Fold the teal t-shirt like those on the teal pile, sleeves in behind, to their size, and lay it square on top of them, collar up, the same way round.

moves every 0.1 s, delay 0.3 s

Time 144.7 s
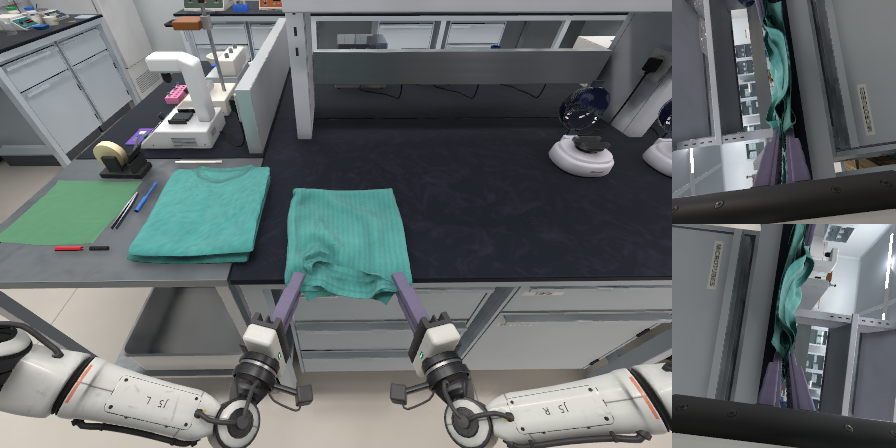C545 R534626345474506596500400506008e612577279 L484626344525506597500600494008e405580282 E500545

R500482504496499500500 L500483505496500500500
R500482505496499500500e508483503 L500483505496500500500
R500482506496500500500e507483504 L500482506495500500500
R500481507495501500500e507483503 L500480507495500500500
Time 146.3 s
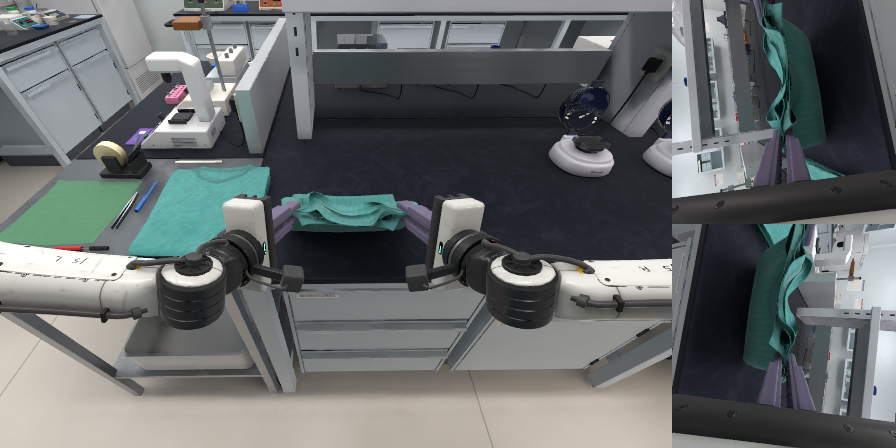C545 R534589360473540588499409541008e622543283 L483589359525540588501591459008e394545288 E500545

R499474512492501500500 L499475512492500500500
R500475511492501500500 L499475511492500500500
R499476510493500500500 L499476510493500500500
R499477508494500500500e495478501 L499477508494500500500e502478499
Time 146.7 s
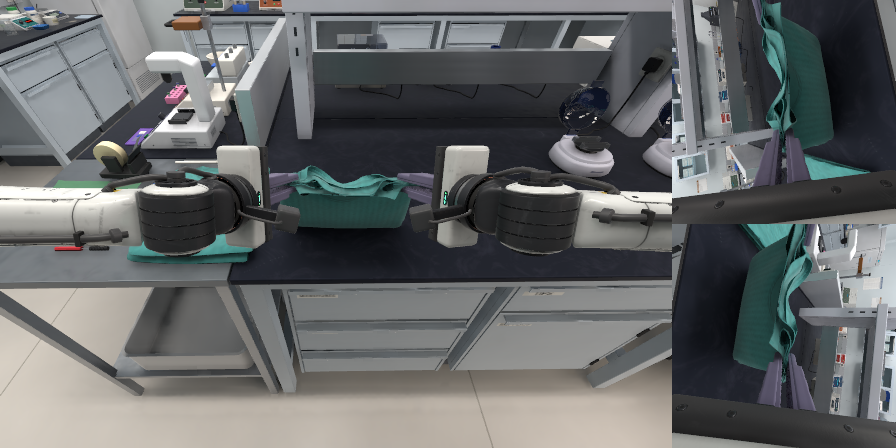C545 R533576366474551582500415553008e621532285 L482577365525551582500585447007e394534289 E500545

R499478507494500500500e494478501 L499477507494500500500
R499478506494500500500 L499478506494500500500
R500479506495500500500 L499479506495500500500
R500479506496500500500 L499479506496500500500
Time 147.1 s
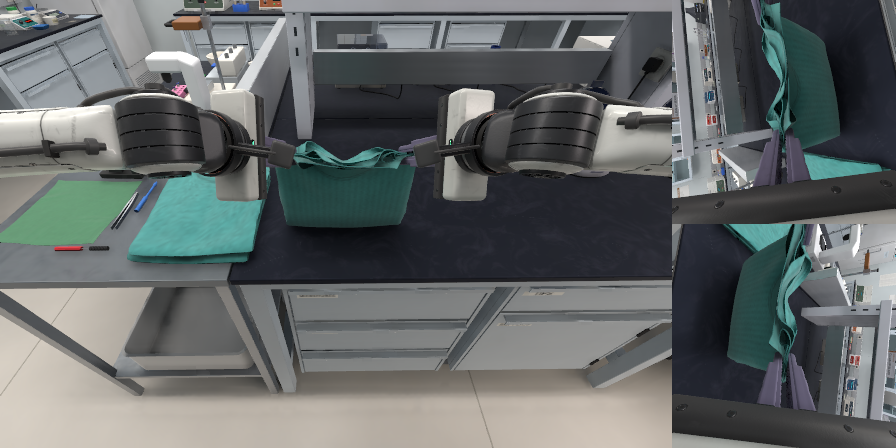C545 R533568370474558577499420560008e618522286 L482567368525558578500580440007e395525289 E500545

R499479506496500500500 L499479506496500500500
R499480505495500500500 L499480506496500500500
R499480504495500501500 L499481504496500500500
R499481504496500500500 L499481503496500500500
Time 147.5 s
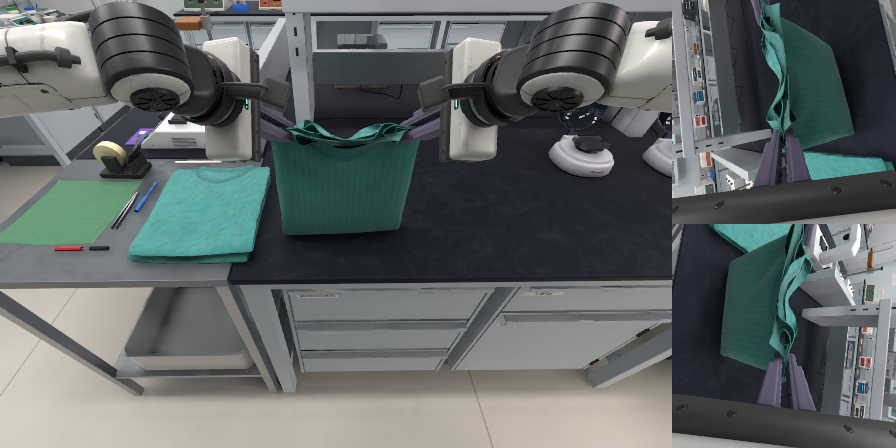C545 R532558372474563573499424565008e615517286 L482558371526563573500576435007e397519289 E500545

R500483503496500500500 L499483503495499500500
R499485501496500500500 L499484502495499500500
R499486499495500500500 L499486499495500500500
R499486497495500500500 L499486496495500500500
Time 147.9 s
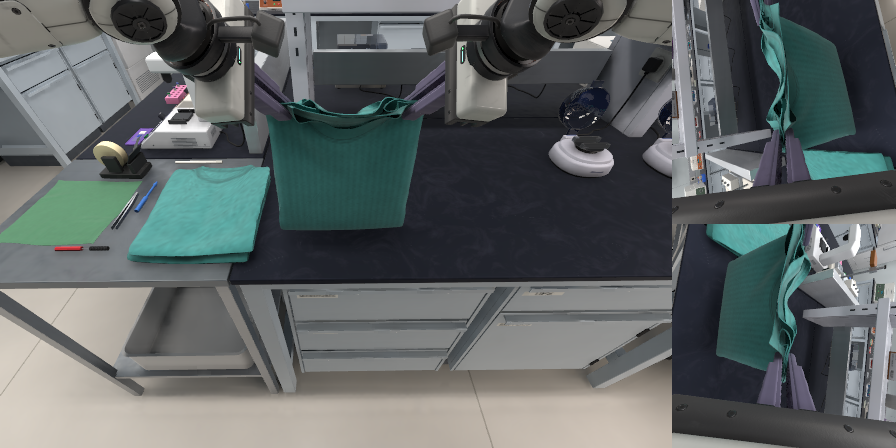C545 R532549374473569568499430571008e612513287 L481549373525569568501570429007e400515289 E500545

R499486493495500500500 L498486493495500500500e504489498
R499486491495501500500e495488498 L499487491495500500500e503488497
R499486488495501500500 L499487488495500501500
R499488486494500500500 L499488486494500501500
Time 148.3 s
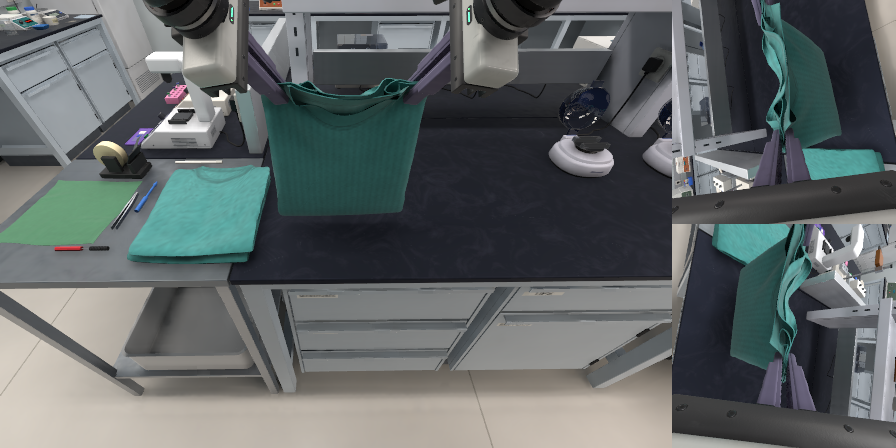C545 R531543372473573562499435576008e610509288 L481543371526573563501565424007e402511289 E500545

R499489484494500500500 L498488484494500500500
R499489484494500500500 L498489483494500500500
R498490483494500500500 L498491483494500500500
R499492482494500500500 L499492483494500500500
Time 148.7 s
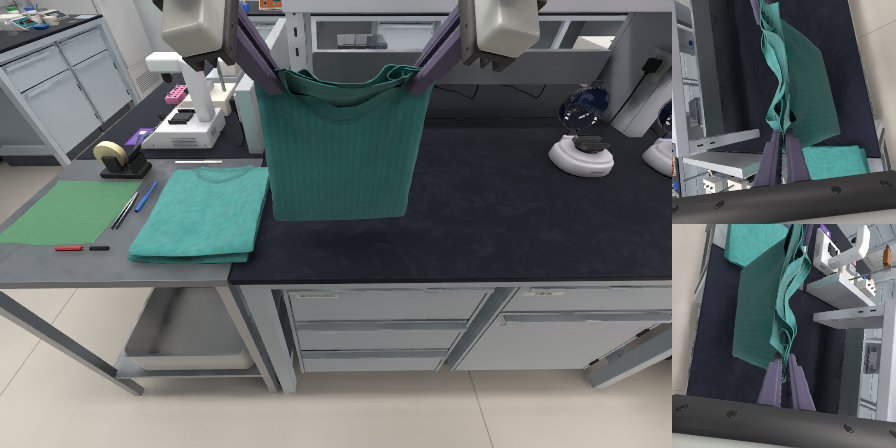C545 R531538367474578557500441581008e608505287 L480538365525578557501559419007e402507288 E500545

R499494483495500500500 L499494483495500500500
R499495484495500500500 L499495484495500500500
R499497484494500500500 L499496484495500500500
R499497485494500500500 L499497485494500500500
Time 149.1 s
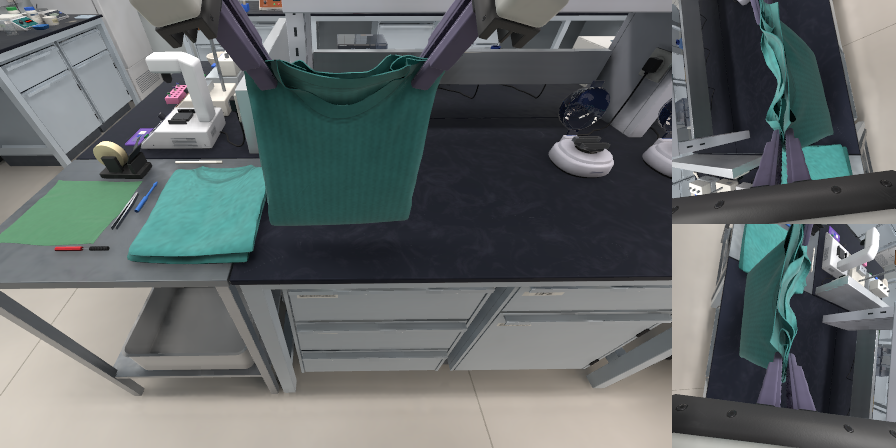C545 R531535359474582551500447585008e608503286 L480535358526582551501552415007e402505287 E500545

R499498485495500500500e499494497 L498498485494500501500
R499498484495500500500e499494496 L499498484495500500500
R499498484495500500500e500496497 L499498484495500500500
R499498484495500500500 L499498484495500500500
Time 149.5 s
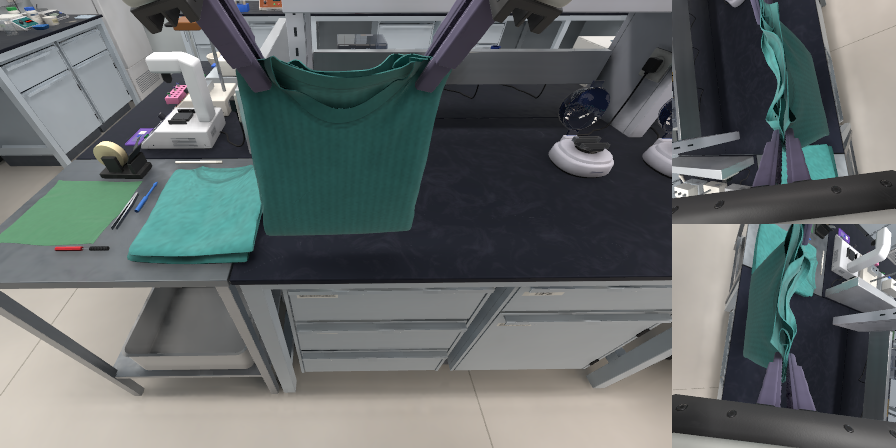C545 R530534352474586544500454589008e608501285 L479534351525586544501545411007e402504286 E500545

R499498484495500500500 L499498484495500500500
R499498483495500500500 L499499483495500500500e499495496
R499498483495500500500 L499499483495500500500
R499498483495500500500 L499498483495500501500
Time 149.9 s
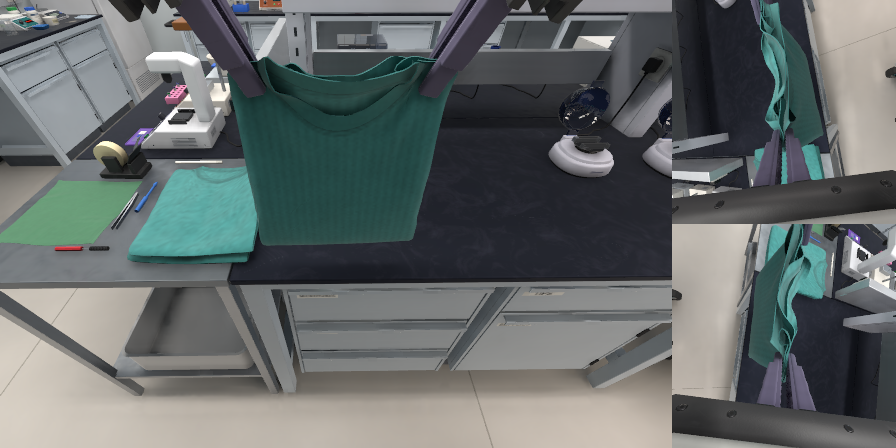C545 R530533345474589538500461592008e608500284 L479533344526589538501539408007e402503285 E500545

R500499483495500500500 L499498482495500501500
R499499482495500500500 L499499482495500500500
R499499482495500500500 L499500482495500500500
R499499481495500500500 L499499482495500500500
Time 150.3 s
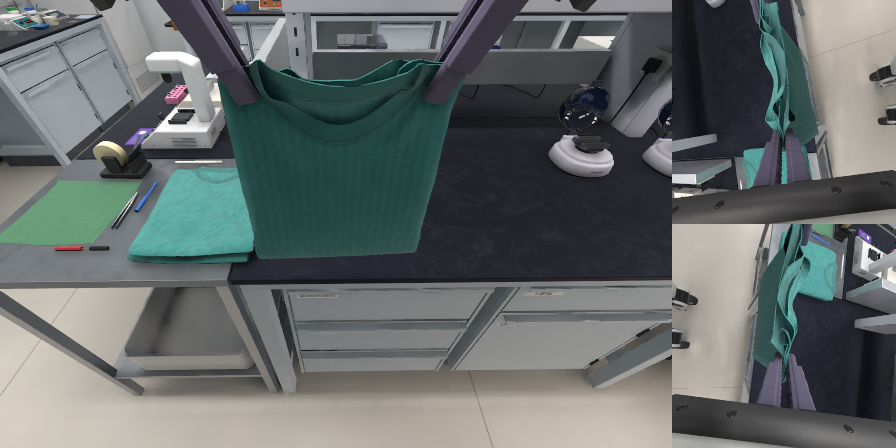C545 R530532338474591532500467594008e608499283 L479532336525591532501533406007e401501283 E500545

R500499481495500500500e502496495 L499499481495500500500
R500500483496500500500 L499500482496500500500
R499500489 L499500489
hold
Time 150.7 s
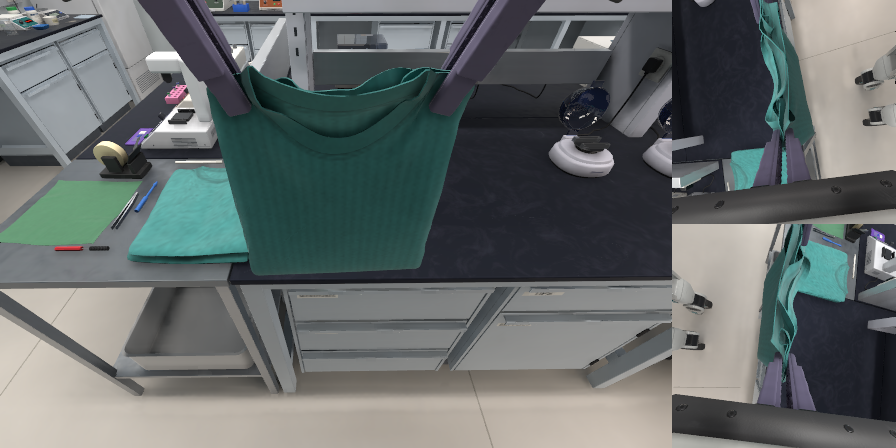C545 R529532328474593525500474597008e609498281 L479532327526593525501526403007e400501282 E500545

L500500500499500500500
R500500500499499500500
hold
R500500500499500500500
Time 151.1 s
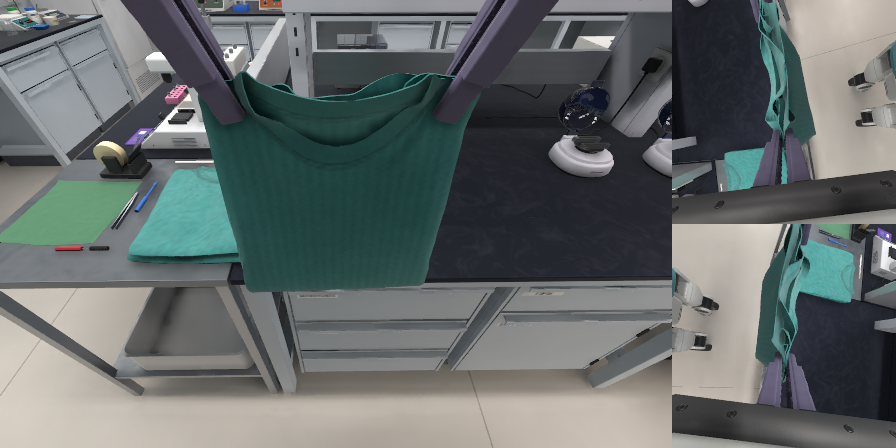C545 R529531327474593524500475597008e609497281 L478532325526594524501524403007e399501282 E500545

hold
hold
hold
hold
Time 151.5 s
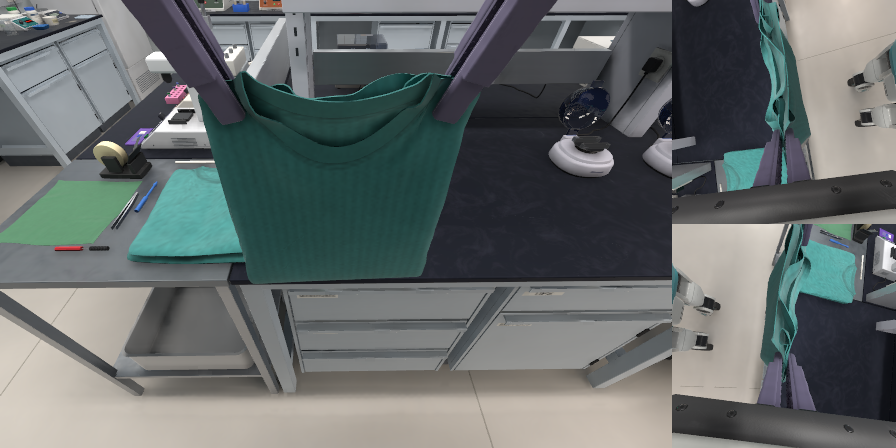C545 R529532327474594523499476597008e609498281 L478532325526594524501524403007e399501282 E500545

hold
hold
hold
hold
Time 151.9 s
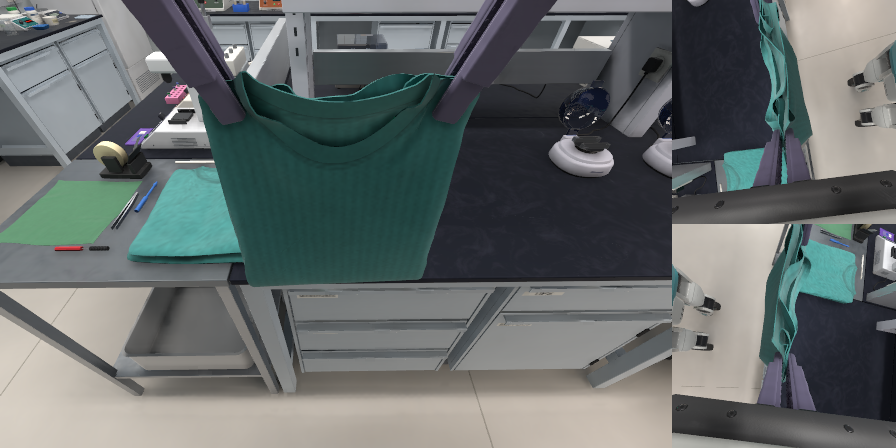C545 R529532327474594523499476597008e609498281 L478532325526594524501524403007e399501282 E500545

hold
hold
hold
hold
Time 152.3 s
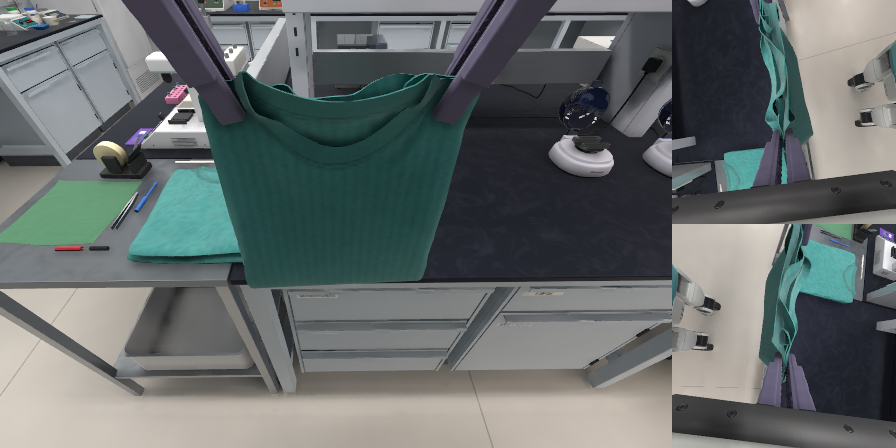C545 R529532327474594523499476597008e609498281 L478532325526594524501524403007e399501282 E500545

hold
hold
hold
hold
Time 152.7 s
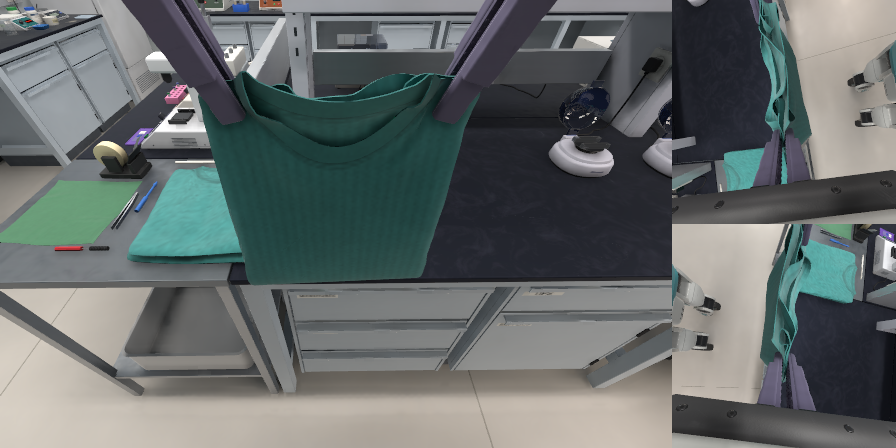C545 R529532327474594523499476597008e609498281 L478532325526594524501524403007e399501282 E500545

hold
B501500502
B501500508
B500500516
B499500524
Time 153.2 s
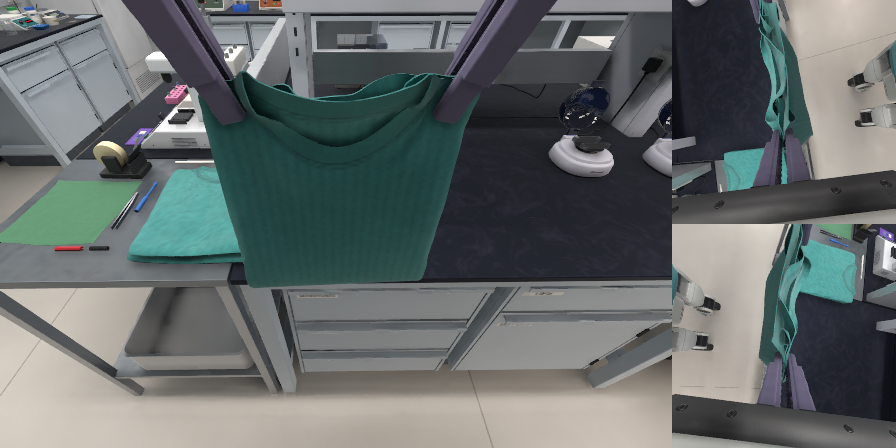C545 R529532327474594523499476597008e609498281 L478532325526594524501524403007e399501282 E500545

B500500532
B500500539
R499500501 B500500546
L499500500 B500500552
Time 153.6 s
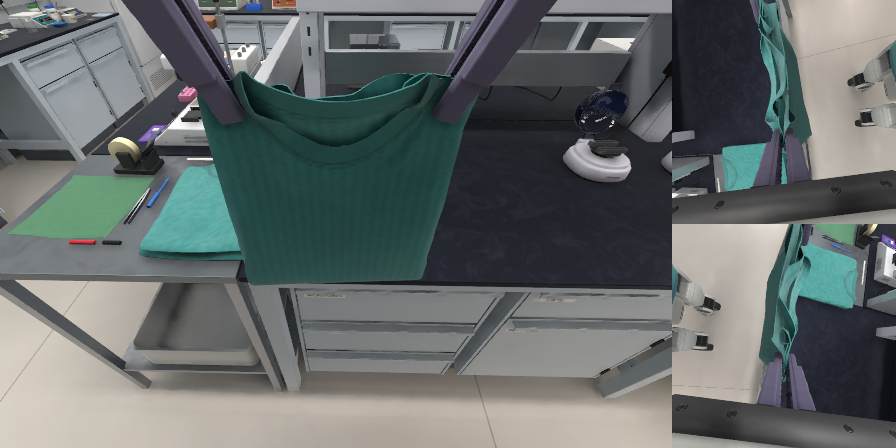C545 R529532327474594523499476597008e609498281 L478532325526594524501524403007e399501282 E500545

B500500558
B500500564
B500500569
B500500572
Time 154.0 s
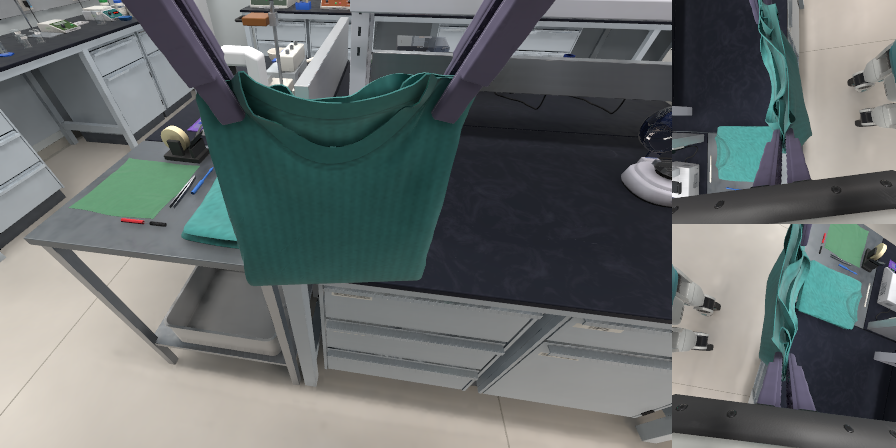C545 R529532327474594523499476597008e607498284 L478532325526594524501524403007e398501279 E500545

L499500499 B500500576
B500500579
R499500499 B500500580
R499500499501499500500 B500500581
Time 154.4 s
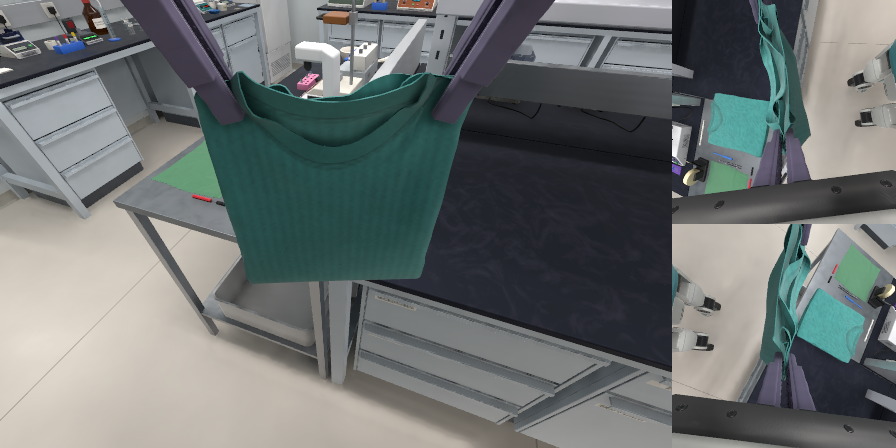C545 R529532327474594523499476597008e609497281 L478532325526594524501524403007e399501281 E500545

B500500582
R500499500 B500500581
B500500580
B500500578
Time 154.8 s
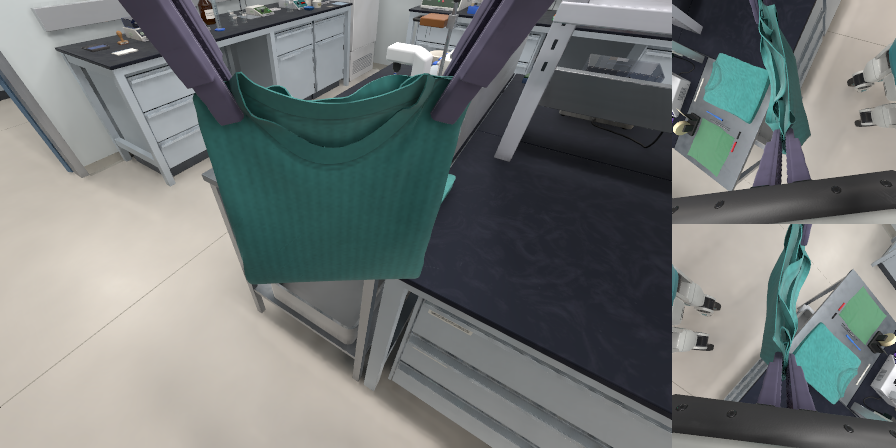C545 R529532327474594523499476597008e609498281 L478532325526594524501524403007e399501281 E500545

B500500575
L500499500 B500500572
B500500568
B500500562
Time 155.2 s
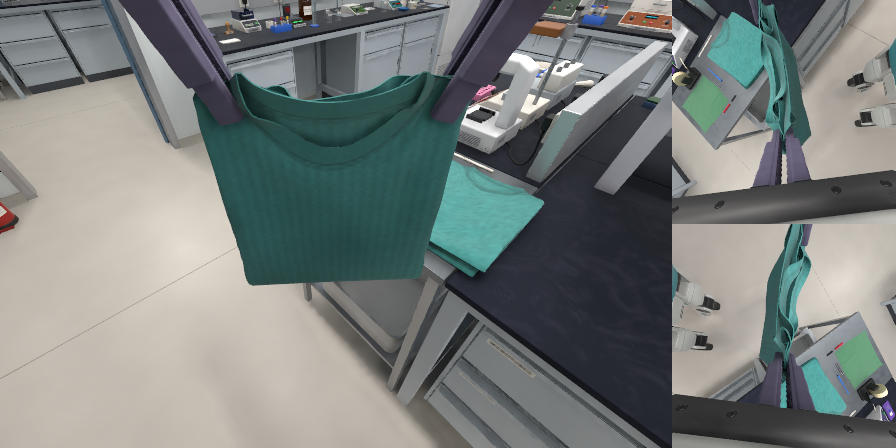C545 R529532327474594523499476597007e609497281 L478532325526594524501524403007e399501281 E500545

B500500556
R501500500 B500500551
L501500500 B500500545
B500500537
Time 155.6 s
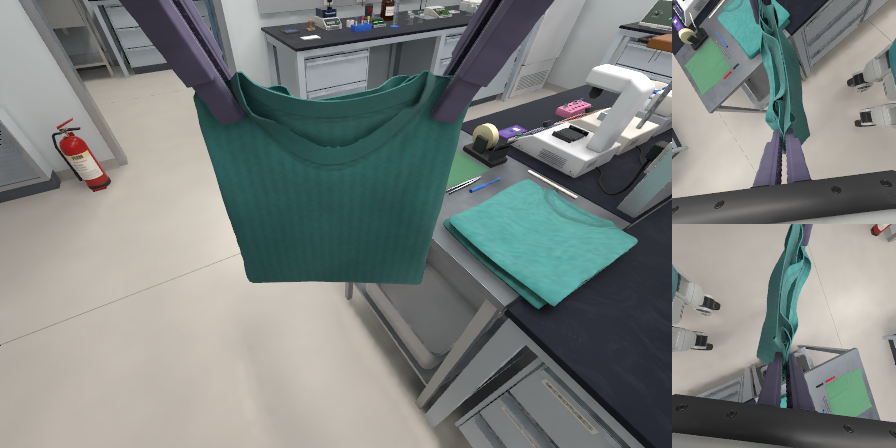C545 R529532327474594523499476597007e608497283 L478532325526594524501524403007e398501279 E500545

R501500499 B500500530
B500500522
R501499500 B500500514
R501499500500500500500 L501500500 B500500506
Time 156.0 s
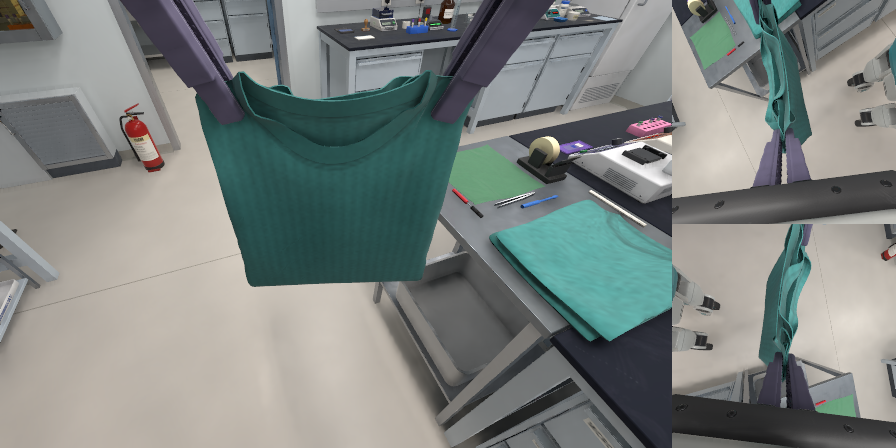C545 R529532327474594523499476597007e608498282 L478532325526594524501524403007e399501281 E500545

B505500501
B516500500
B530500500
B543500500
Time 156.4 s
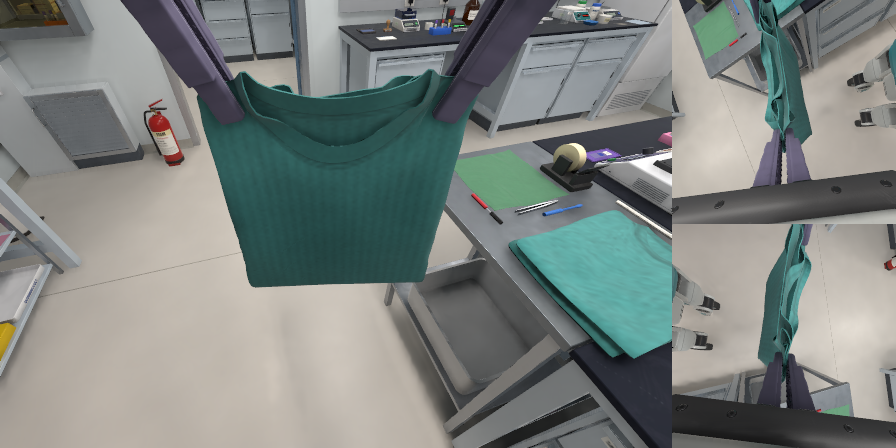C545 R529531327474594523499476597007e609498282 L478532325526594524501524403007e399501282 E500545

R500502503499500500500 B552500499
B558500499
B560500499
B560500499
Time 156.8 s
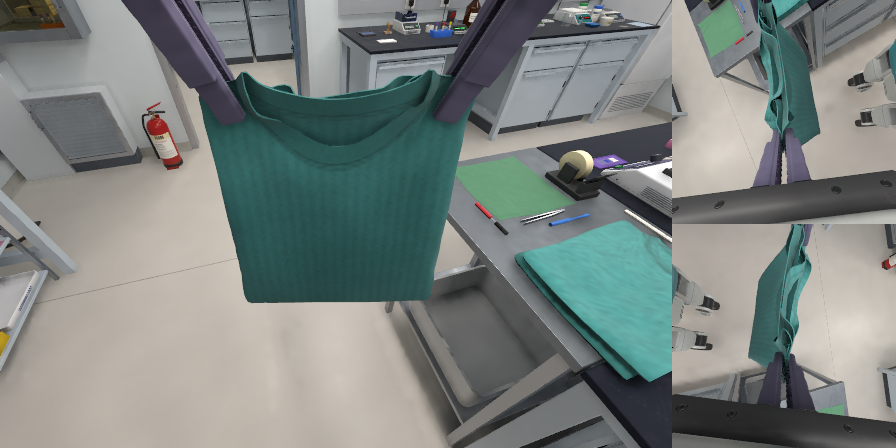C545 R529531327474594524499475597007e609498284 L478532325526594524501524403007e399501285 E500545

B556500499
B549500500
B540500500
B528500500
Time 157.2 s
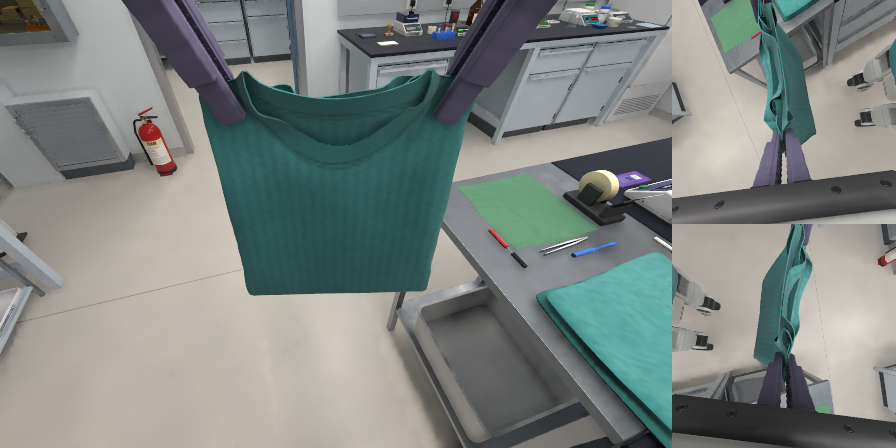C545 R529532327474594523499476597007e609498281 L478532325526594523501524403007e399501281 E500545

B514500499
B504500498
B501500493
B503500485
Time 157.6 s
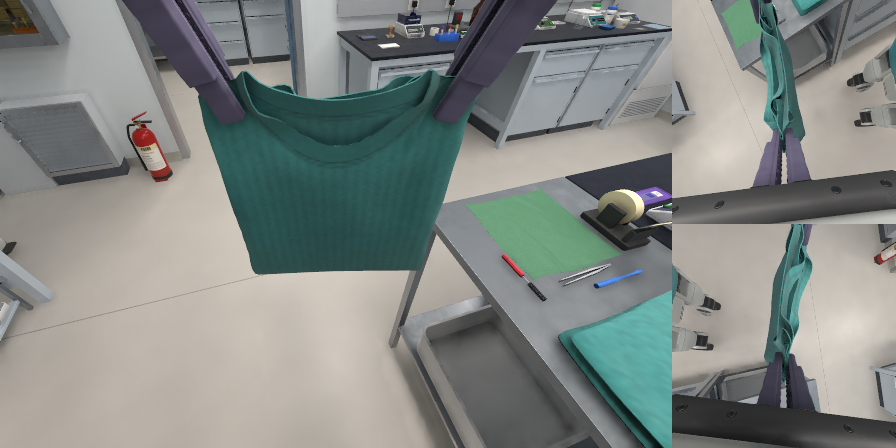C545 R529532327474594522499476597007e609498280 L478532325526594523501524403007e399501281 E500545

B506500477
B508500469
R501500500 L501500500 B510499462
R501499499 B512499455
